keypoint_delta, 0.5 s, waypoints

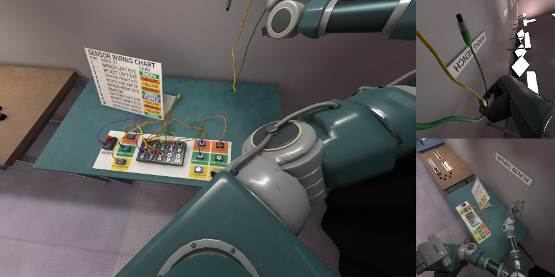R 126 57 569, 22 -61 76, -98 -12 18, 2, tips 13 35 124, 16 57 126, 7 45 63, -10 43 56, -22 41 51. Base. Head -44 64. Camera 695, 0 90 44, 100 0 0

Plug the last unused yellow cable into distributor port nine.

R486406495446497510454501501t505527489i505474487m500500501r500500501l501500501 B500500500 E500500
